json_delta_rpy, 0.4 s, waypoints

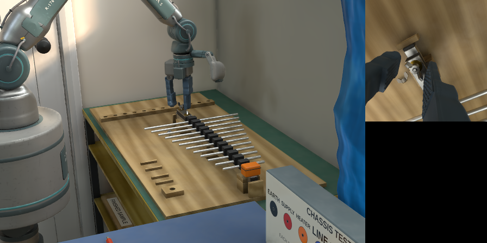R 573 112 96, 0 0 -100, 80 -60 0, 37. Base. Camera 177 -1748 707, 19 92 -33, 97 -22 -5

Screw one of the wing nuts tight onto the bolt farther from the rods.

{"arm": {"position": {"x": 3.0, "y": 13.4, "z": 0.0}, "rotation": {"roll": -0.1, "pitch": 0.2, "yaw": 51.2}}, "base": {"forward": 0.1, "left": 0.1, "turn_left": 0.0}}
